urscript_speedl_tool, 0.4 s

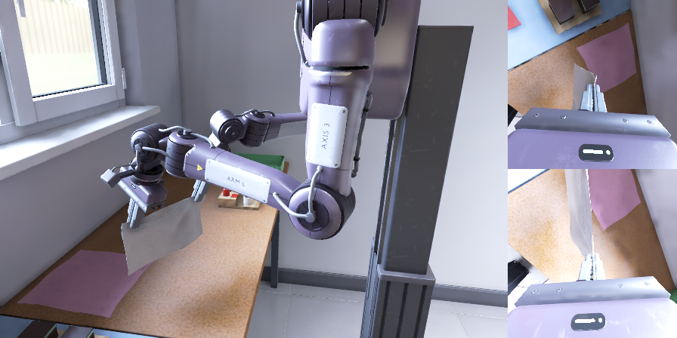R -146 381 882, -39 92 7, -71 -35 61, 2. L -270 382 740, -33 93 15, -71 -35 61, 2. Base. Camera 606, 0 33 95, 100 -1 0

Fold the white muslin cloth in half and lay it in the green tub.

speedl(in_tool([-0.005, 0.008, 0.005, 0.01, 0.00, 0.00]), a=5) # right
rq_move(248) # right
speedl(in_tool([-0.004, 0.007, 0.004, 0.01, 0.00, 0.00]), a=5) # left
rq_move(248) # left
set_base([0.101, -0.199, -0.305])
